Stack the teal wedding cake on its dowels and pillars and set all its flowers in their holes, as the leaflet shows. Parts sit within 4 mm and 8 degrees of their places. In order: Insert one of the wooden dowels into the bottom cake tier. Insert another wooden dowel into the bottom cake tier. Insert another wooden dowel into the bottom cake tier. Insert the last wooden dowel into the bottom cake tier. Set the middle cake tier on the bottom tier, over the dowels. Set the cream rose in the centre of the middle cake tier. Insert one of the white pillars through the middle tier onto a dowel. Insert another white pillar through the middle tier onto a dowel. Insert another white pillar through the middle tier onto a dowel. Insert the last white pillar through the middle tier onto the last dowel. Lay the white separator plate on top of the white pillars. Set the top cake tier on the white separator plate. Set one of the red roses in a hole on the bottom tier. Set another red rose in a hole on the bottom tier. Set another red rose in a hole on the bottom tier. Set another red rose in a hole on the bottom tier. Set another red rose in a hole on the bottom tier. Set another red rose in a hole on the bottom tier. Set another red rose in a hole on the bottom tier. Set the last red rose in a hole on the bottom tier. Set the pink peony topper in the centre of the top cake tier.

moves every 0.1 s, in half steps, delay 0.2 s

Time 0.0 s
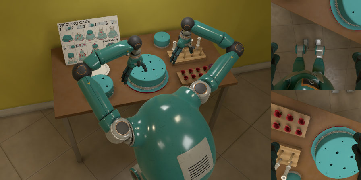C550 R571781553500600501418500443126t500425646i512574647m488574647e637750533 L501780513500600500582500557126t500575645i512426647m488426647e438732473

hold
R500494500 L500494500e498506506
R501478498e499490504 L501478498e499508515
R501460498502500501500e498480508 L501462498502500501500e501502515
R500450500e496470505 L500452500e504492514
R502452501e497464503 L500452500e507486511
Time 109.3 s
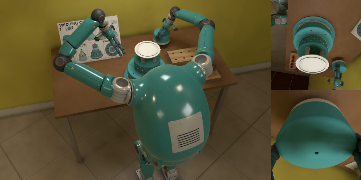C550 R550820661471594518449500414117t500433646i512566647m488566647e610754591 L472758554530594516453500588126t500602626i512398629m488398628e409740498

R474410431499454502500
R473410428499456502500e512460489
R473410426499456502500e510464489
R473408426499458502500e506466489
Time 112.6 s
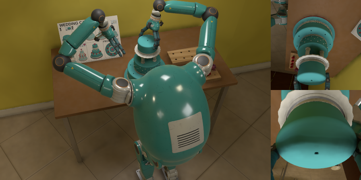C550 R521773577477594477569499428117t500433646i512567647m488566647e609730586 L472758554530594516453500588126t500602626i512398629m488398628e409739497

R500510500500500500500t500497500i500502500m500502500 L412514474500482500500
R501506498t500497500i500503500m500503500 L393518465500478500500
Rt500496501i500505501m500505501 L386518463500476500500
Rt500497500i500504500 L382518462499474502500
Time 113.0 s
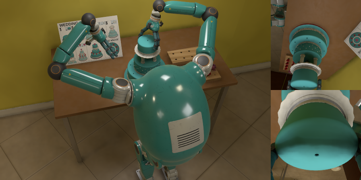C550 R521774577477595477569499428124t500429645i512570646m488570646e608730586 L457761549528594520443500582126t500602626i512398629m488398628e405741485

R500498500t500498500m500502500 L381518464499474502500
R500486500 L381518464500474500500
R500472500m500499500 L381518464500474500500
R503462499 L382518462499474502500
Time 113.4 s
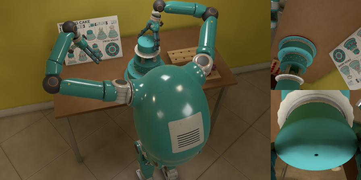C550 R521773577477595477569499428126t500424645i512575646m488575647e609730586 L431765541524594524429500570126t500602626i512399629m488398628e405738461

R506460500t500501500 L381518464499474502500
R527466500 L381518464500474500500e512492468
R552474502499500502500t500505500i500495500m500495500 L383518464500474500500
R584478502t500512500i500487500m500488500 L391514467499476502500
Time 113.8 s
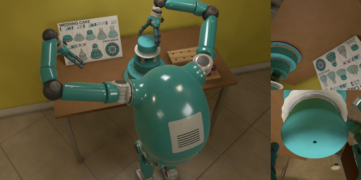C550 R522765576477595477569499428126t500425645i512574646m488574647e608727585 L405769533519594528417500555126t500602626i512399629m488398628e410733447

R608480503497500501500t500512500m500488500e596504462 L402514470499478502500
R621488503497498501500t500511500i500489500m500489500e605508450 L429510479499484502500
R623500502t500507500i500488500m500489500 L458506488499490502500
R621520501500496500500t500506500i500488500m500489500 L481504494
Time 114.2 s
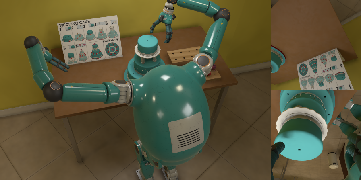C550 R541761577475594476569500427109t500436646i512562647m488562647e624728579 L382773526514594531408501540126t500602626i512399629m488398628e410733444

R615540502501492498500t500505500i500488500m500489500
R602564502503490497500t500506500i500488500m500489500 L500500500
R589580504504490495500t500507500i500488500m500489500
R579592502504490495500t500508500i500488500m500489500
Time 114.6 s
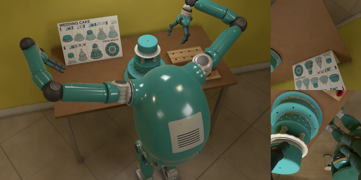C550 R567767577476594475572500431089t500444646i512549647m488550647e645733566 L378773525513594531407500538126t500602626i512399629m488398628e410734445

R575600503504490495500t500509500i500488500m500488500
R573602503504490495500t500509500i500488500m500488500
R575600503504490495500t500509500i500489500m500488500
R579594502505492497500t500509500i500495500m500495500
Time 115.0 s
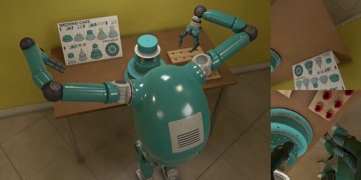C550 R584787578480595475577500436066t500453646i512535647m488537647e657737553 L378773525513594531407500538126t500602626i512399629m488398628e410734445

R586588501505494497500t500511500i500496500m500494500e524504447
R592584500503494497500t500512500e520504452
R594582503503494497500t500502500m500498500e512500462
R588578501501494498500t500507498i500493498m500492498e509498471
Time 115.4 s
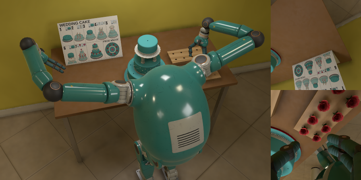C550 R601807578482595476581500441046t500465646i512527647m488528647e663738541 L378773525513594531407500538126t500602626i512399629m488398628e410733445

R575568501503492499500t500504500i500499500m500499500
R552552502503494499500t500508499i500496499m500495499
R529532501501496498500t500513497i500493498m500492498
R513514500t500501500i500502500m500502500
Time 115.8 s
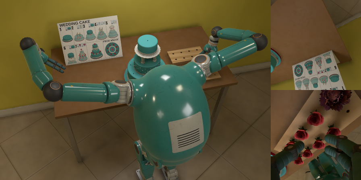C550 R619823578483595475584501445035t500472645i512523646m488523646e666738535 L378773525513594531407500538126t500602626i512399629m488398628e410733445

R504504499i500504501
hold
hold
B499500500
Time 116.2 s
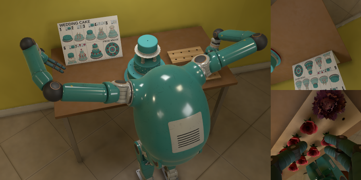C550 R621826578484596475584500446032t500475645i512524646m488524646e665738535 L378773525513594531407500538126t500602626i512399629m488398628e410733445

B491501500
R500500500 B480501501
B474502501
B479501500
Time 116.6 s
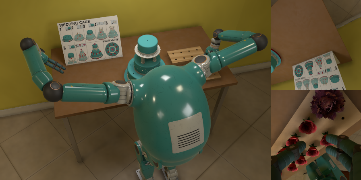C550 R622827577484596475584500446034t500474645i512525646m488525646e666738534 L378774524513594531407500538126t500602626i512399629m488398628e410733444

hold
hold
hold
hold
